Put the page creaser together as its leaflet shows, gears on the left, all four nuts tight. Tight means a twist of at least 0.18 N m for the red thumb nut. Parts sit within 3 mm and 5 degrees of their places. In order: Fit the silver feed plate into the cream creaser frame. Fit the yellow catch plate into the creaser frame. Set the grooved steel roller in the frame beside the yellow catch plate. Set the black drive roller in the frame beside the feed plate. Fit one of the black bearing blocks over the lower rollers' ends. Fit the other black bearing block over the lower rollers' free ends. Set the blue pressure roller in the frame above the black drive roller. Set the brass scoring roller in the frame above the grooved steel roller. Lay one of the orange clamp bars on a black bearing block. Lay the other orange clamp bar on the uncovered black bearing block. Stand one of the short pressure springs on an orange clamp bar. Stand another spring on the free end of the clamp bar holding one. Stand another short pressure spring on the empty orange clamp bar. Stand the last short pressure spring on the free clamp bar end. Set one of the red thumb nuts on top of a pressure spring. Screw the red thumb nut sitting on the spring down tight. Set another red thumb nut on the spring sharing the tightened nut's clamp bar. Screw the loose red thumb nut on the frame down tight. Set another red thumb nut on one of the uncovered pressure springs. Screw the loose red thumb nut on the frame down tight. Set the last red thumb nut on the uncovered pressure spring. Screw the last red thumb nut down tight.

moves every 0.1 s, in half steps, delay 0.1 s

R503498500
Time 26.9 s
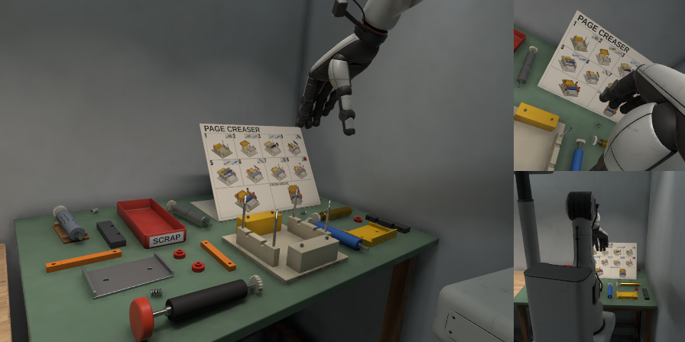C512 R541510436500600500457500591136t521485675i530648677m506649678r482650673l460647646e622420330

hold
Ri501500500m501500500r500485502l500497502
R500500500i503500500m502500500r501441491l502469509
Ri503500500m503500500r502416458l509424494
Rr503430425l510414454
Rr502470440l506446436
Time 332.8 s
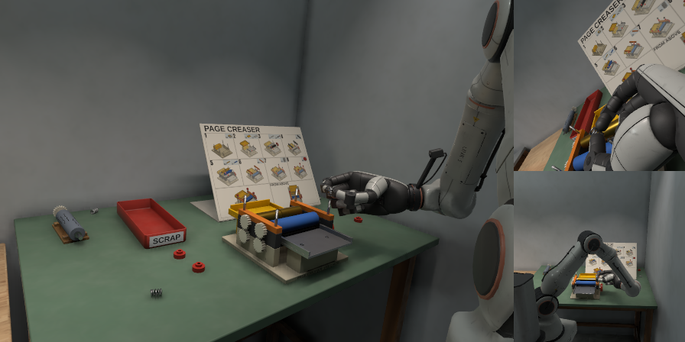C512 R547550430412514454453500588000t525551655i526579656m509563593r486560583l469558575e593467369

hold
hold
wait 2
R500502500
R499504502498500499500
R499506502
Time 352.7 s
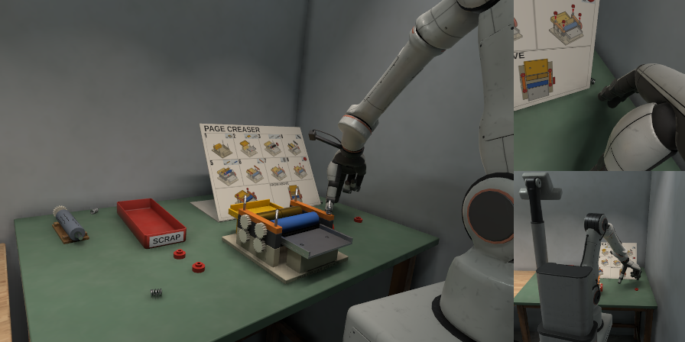C512 R568574498489599500531504595136t521484675i533649677m509649678r486557594l470555584e590448384

Ri491500499m498429466
Ri491500499m500428436
Rm502457444
Ri497500500
Rm501497490
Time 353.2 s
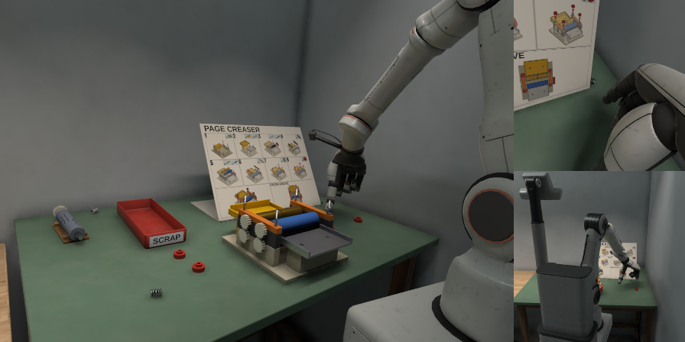C512 R568574498489599500531504595100t521484675i522649676m508563615r486557594l470555584e590448384

Rm500499493
hold
R502496501498506503500
R501494508492514507500
R501490521487520513500
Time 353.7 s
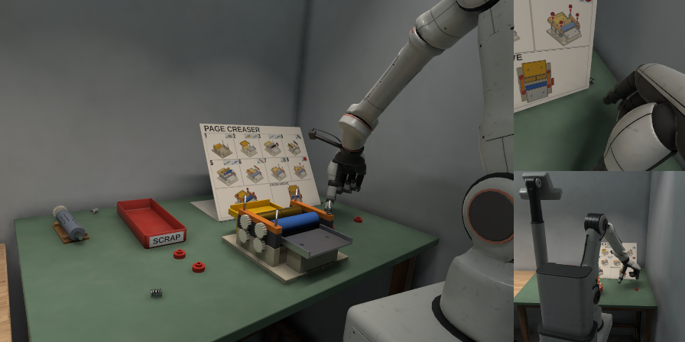C512 R568573498488599499534505594100t521484675i522648676m509562606r486557594l470555584e590448384

R499484534485522516500
R495478549484524521500
R489476560484522523500
R485476565486520527500
R484478563487516530500
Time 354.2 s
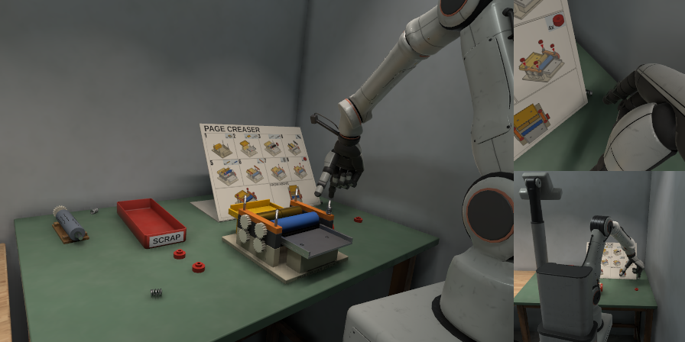C512 R565569511468594489550526582100t521484675i521648676m509562606r486557594l470555584e589452395

R484480556488514531500
R483484548488512531500
R484490533488508531500
R484494521488506531500
R488498509490504525500
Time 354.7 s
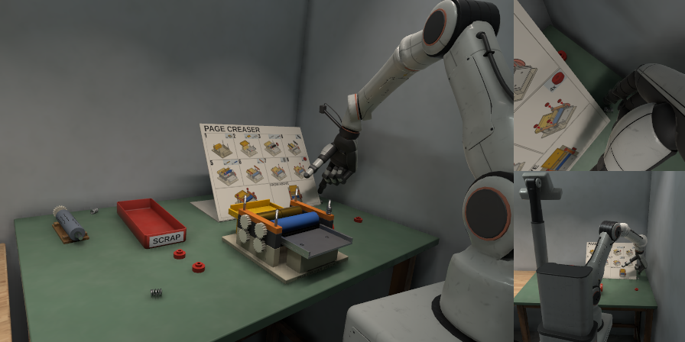C512 R559564523441579483548551571100t521484675i521648676m509562606r486557594l470555584e591461410

R493498502494504518500
hold
R500498497
hold
hold
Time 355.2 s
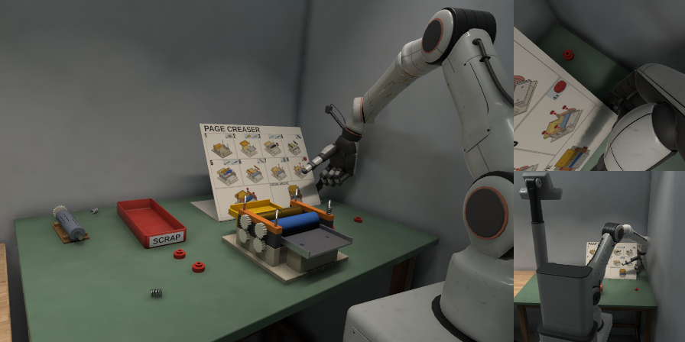C512 R557564524433571481543559568100t521484675i521648676m509562606r486557594l470555584e593463413

hold
hold
hold
R500498497
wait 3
R501504498
R501512498
R502516501
R502516501
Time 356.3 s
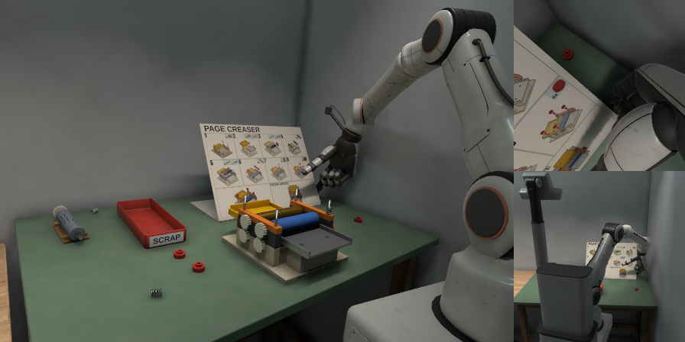C512 R557565524433572481543559568100t521484675i521648676m509562606r486557594l470555584e593464414

R502516501502500501500
R501514498
R504510495
R506506492
R509502492
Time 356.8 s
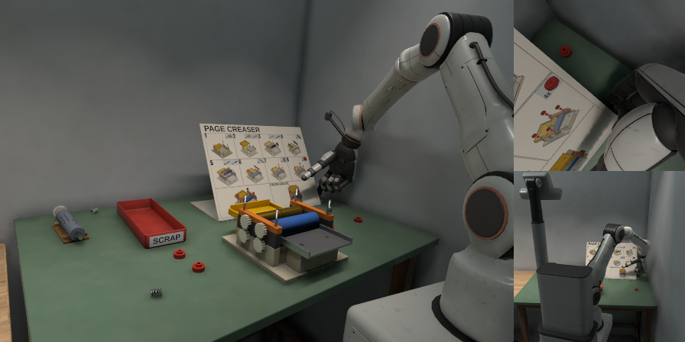C512 R557570524432571481543559568100t521484675i521648676m509562606r486557594l470555584e594465415

R509500489
R510498487
R508498486
R507498488
R507498488
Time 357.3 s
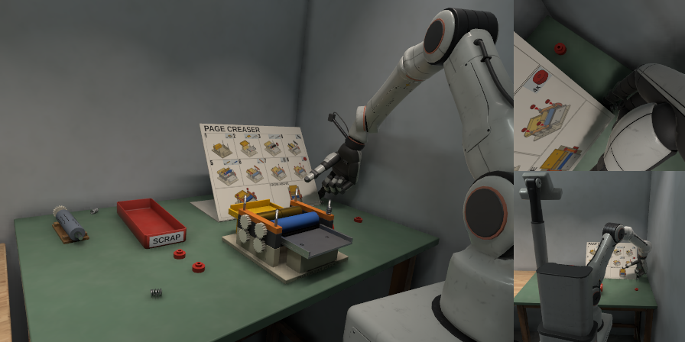C512 R559570522432571481543559569099t521484675i522648676m509562606r486557594l470555584e594463413

R509498489
R509498489
R510498487
R509500485
R511500483
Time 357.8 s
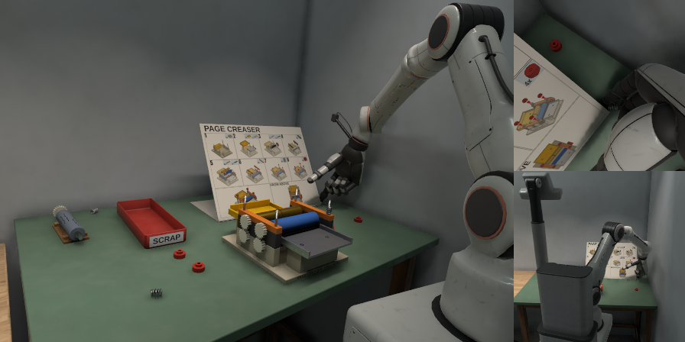C512 R562570519432571481543559569100t521484675i522649676m509562606r486557594l470555584e595461411

R512498484
R512498484
R509498485
R509498485
R509498485
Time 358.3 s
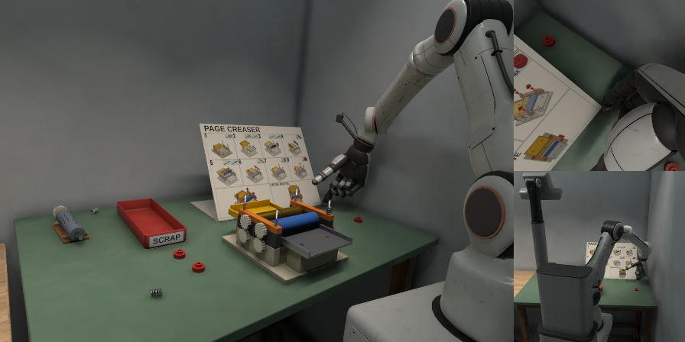C512 R565570515432571482543559569100t521484675i522648676m509562606r486557594l470555584e596459408

R508498486
R508498486
R508500486
R505498486
R505492491
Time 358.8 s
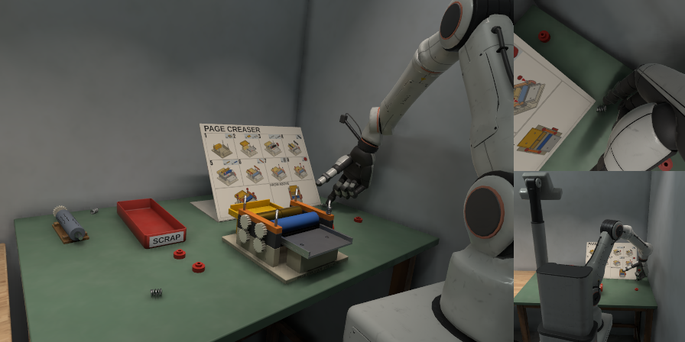C512 R567570512432571482543559569099t521484675i522648676m509562606r486557594l470555584e597458406

R502488494
R500484500
R499482504
R500486503
hold
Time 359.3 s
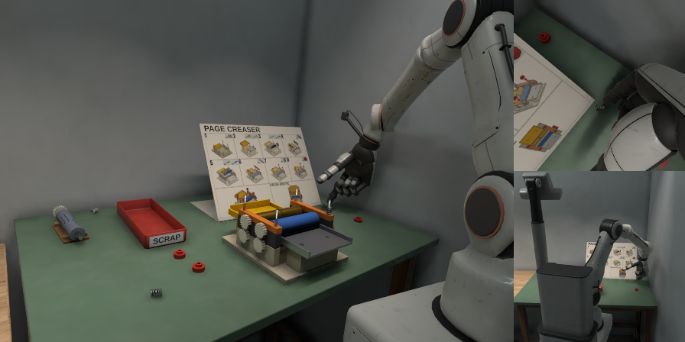C512 R567567511433571481543559568099t521484675i522648676m509562606r486557594l470555584e597457404

hold
R501496498
R501492498
R504490498
R504490498
R504490498
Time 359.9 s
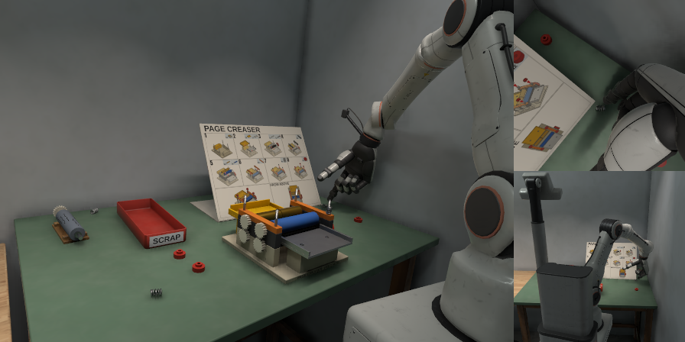C512 R568566511432571481543559568099t521484675i522648676m509562606r486557594l470555584e597457404

R505490496500498500500
R506488492501498498500
R506488489501498496500
R507486488501498496500
R508488486501496496500
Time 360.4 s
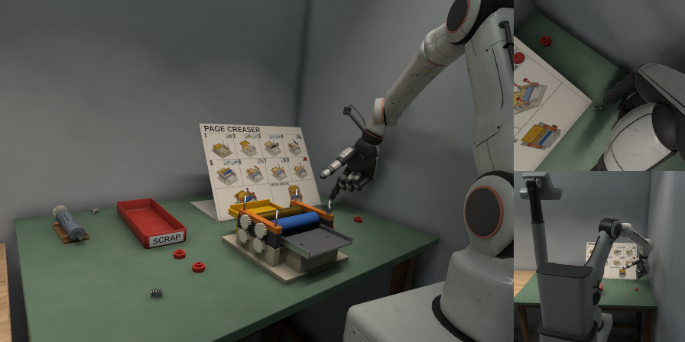C512 R569563510434572481543558569099t521484675i522648676m509562606r486557594l470555584e598455402

R509490485502496494500
R508494481502496494500
R506500476503494492500
R507504472505492491500t500503501i500497501
R508506471503494490500t500508502i500492502
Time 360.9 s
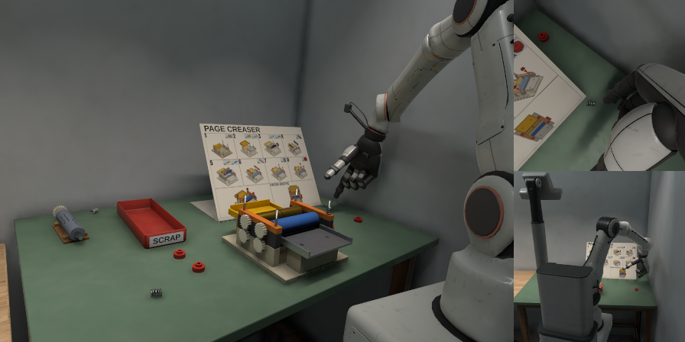C512 R571562506439576480544554572099t521484675i522648676m509562606r486557594l470555584e597453397

R507506472503494490500t500511501i500489501
R506506476503492490500t500511500i500489500
R504506478503492490500t500510500i500489500
R505506481504494488500t500511500i500487500
R504506482506494489500t500513500i500487500
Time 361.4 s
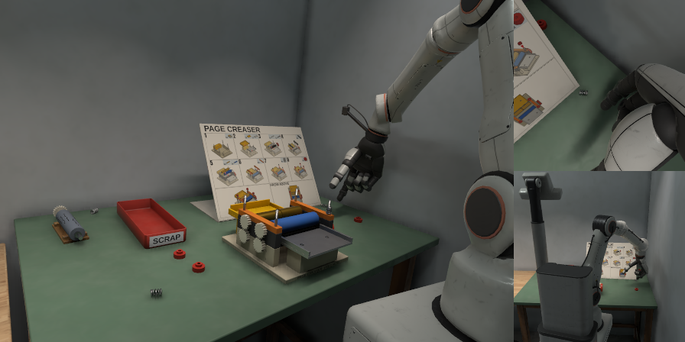C512 R574565499448583479544547577077t521499677i522633678m509562606r486557594l470555584e596450392

R502506484505492491500t500511500i500488500
R504508485503492490500t500511500i500488496
R503508490503494490500t500510500i499488490
R502506494506494489500t500510496i501488483
R501508496506494489500t500509491i502489483
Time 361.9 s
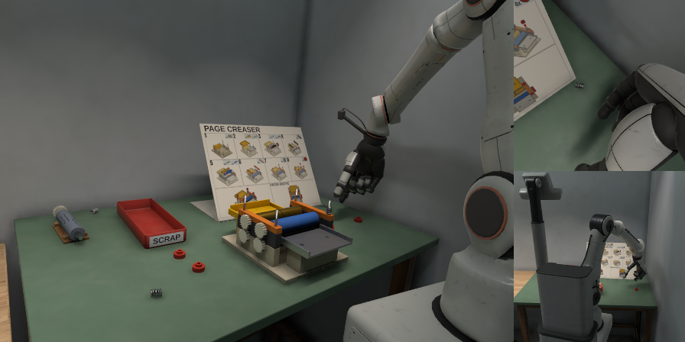C512 R575567496457588479543540581048t521517677i521610673m509562606r486557594l470555584e595449388

R501508496505494491500t501510482i502490489
R501508498505494491500i502490496
R501508498506492489500i501494499
R500508503506492489500t501506494i501495500
R499508507507494491500t502510496i500497500
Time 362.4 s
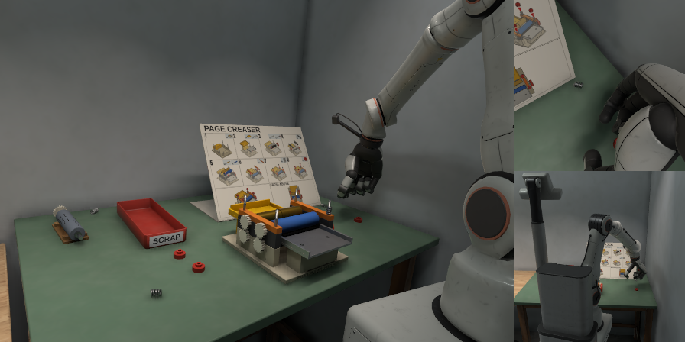C512 R575570495466592481541532585027t523530659i524595657m509562606r486557594l470555584e594448387

R500508510506494492500t502510497
R500508510505494491500t501507499
R499506512507494491500t500499499i501495498m500500498r500500499l500501499
R496506515507494491500t500498500i500499500m500500499r499500500l500501500
R496508518507494491500t500498500i500499500m500500501r499500500
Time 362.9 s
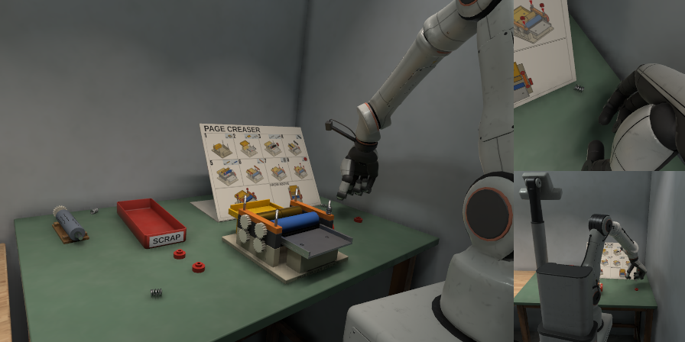C512 R576572498476596484538524589014t524541654i525591657m509562606r486557594l470555584e593449389

R497508520507494491500t501507498i501495498m500500498r500500498l501500499
R498508522507494491500t500503500i500501500m500500501r501500500l501499501
R497506523507494491500t500502501
R496508525507494491500r500500501l500500501
R495506526508494493500
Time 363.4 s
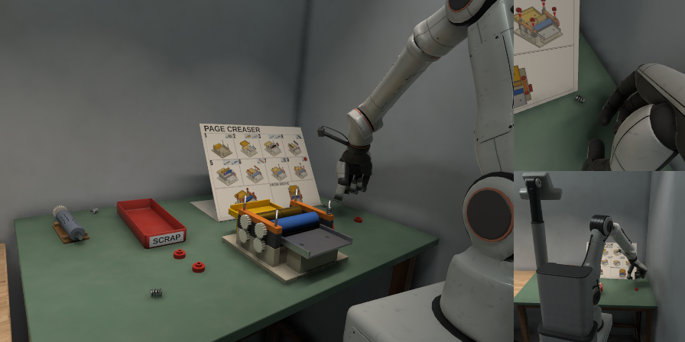C512 R575575505487599489534515593011t525543654i525590656m509561605r486557593l470555585e591451393

R493506528508494493500
R495506529508494493500
R497506530508494493500
R497506530508494493500
R496502525508496493500
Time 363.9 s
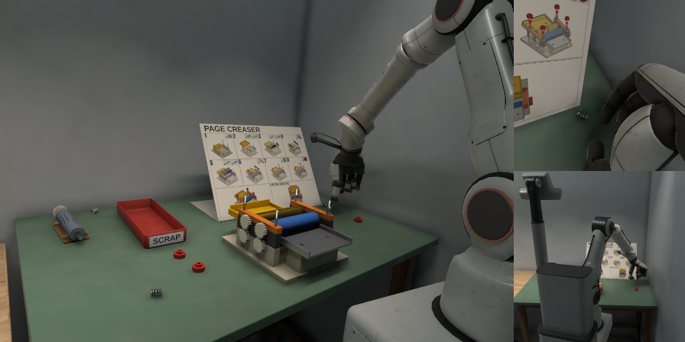C512 R574578513494600495528507596012t524543655i525591656m509562606r486557594l470556585e589454399

R496502518505496494500
R496500515
R497502513504498498500
R499502512505498496500
R499500512
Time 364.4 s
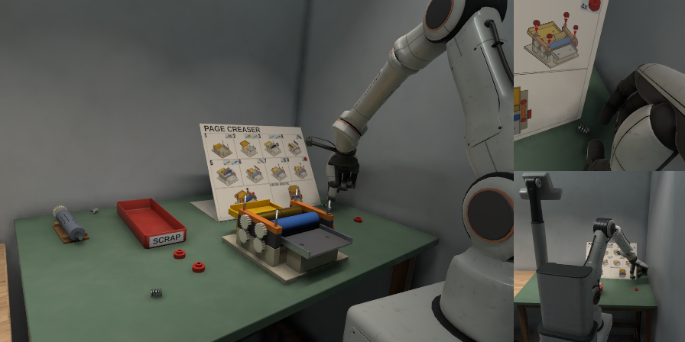C512 R573579519499600498525502597012t524543655i525591656m509562606r486557594l470556585e587456403

hold
R502498501
hold
hold
R501500498
R498504499501498498500
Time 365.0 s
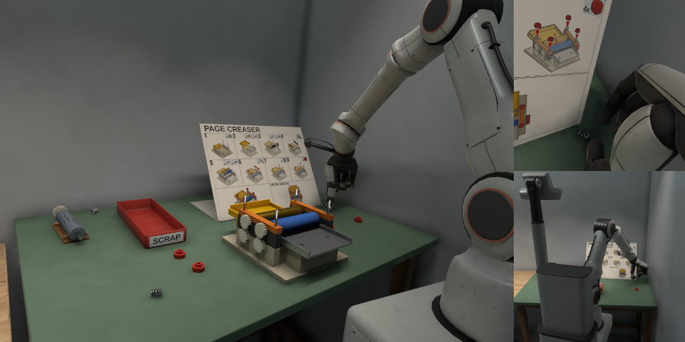C512 R573579521500600500525500597012t524543655i525591656m509562606r486557594l470556585e587457404

R496506499
R496508499
R497508500
R496508499
R496508499
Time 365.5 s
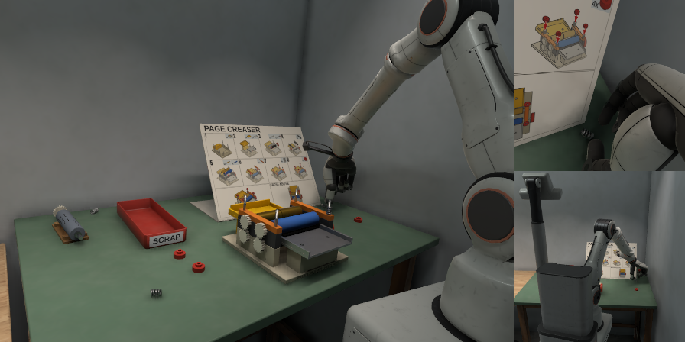C512 R572582521500600500524500597012t524543655i525591656m509562606r486557594l470556585e586458405

R496508499
R497508500
R497508500
R496510499
R496510499
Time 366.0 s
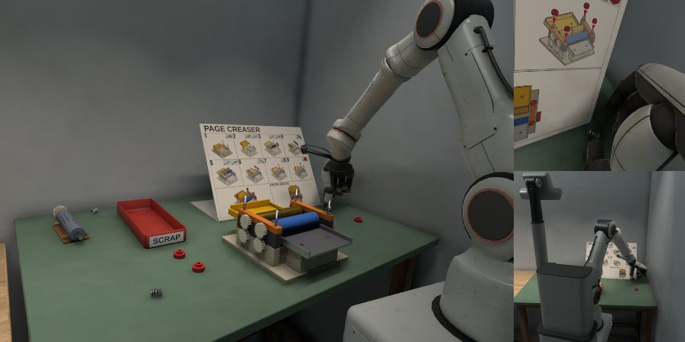C512 R571584522500600500524500597012t524543655i525591656m509562606r486557594l470556585e586459406

R498508499
R498504499
hold
R501500498
hold
